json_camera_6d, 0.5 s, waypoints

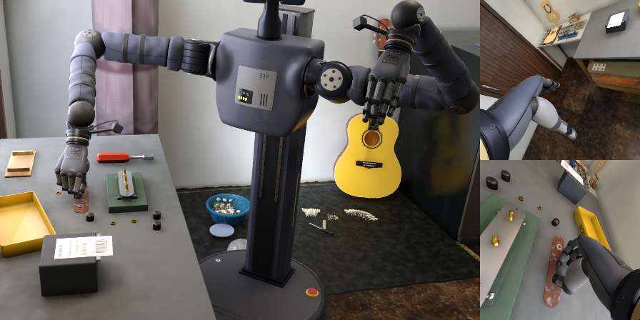R -429 97 1545, -6 92 40, -2 40 -92, 3, tips 18 33 106, 18 59 108, 7 43 68, -10 41 61, -21 40 55. L 301 -109 1280, -6 91 40, 45 -33 83, 96, tips 15 12 123, 21 -106 124, 4 -106 125, -13 -107 122, -28 -104 102. Camera 740, 6 -91 -40
{"right": {"position": [-0.429, 0.097, 1.545], "rotation": [0.998, 0.064, 0.003, -0.023, 0.397, -0.917], "gripper": 0.003, "thumb": [0.018, 0.033, 0.106], "index": [0.018, 0.059, 0.108], "middle": [0.007, 0.043, 0.068], "ring": [-0.010, 0.041, 0.061], "little": [-0.021, 0.040, 0.055]}, "left": {"position": [0.301, -0.109, 1.280], "rotation": [-0.891, -0.231, 0.392, 0.451, -0.333, 0.828], "gripper": 0.096, "thumb": [0.015, 0.012, 0.123], "index": [0.021, -0.106, 0.124], "middle": [0.004, -0.106, 0.125], "ring": [-0.013, -0.107, 0.122], "little": [-0.028, -0.104, 0.102]}}

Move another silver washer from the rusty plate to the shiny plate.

{"right": {"position": [-0.368, 0.043, 1.540], "rotation": [0.995, 0.083, -0.048, -0.077, 0.395, -0.915], "gripper": 0.000, "thumb": [0.018, 0.036, 0.104], "index": [0.019, 0.055, 0.106], "middle": [0.007, 0.044, 0.065], "ring": [-0.010, 0.041, 0.059], "little": [-0.022, 0.041, 0.052]}, "left": {"position": [0.301, -0.109, 1.280], "rotation": [-0.891, -0.230, 0.390, 0.449, -0.334, 0.829], "gripper": 0.096, "thumb": [0.015, 0.012, 0.123], "index": [0.021, -0.106, 0.124], "middle": [0.004, -0.106, 0.125], "ring": [-0.013, -0.107, 0.122], "little": [-0.028, -0.104, 0.102]}}
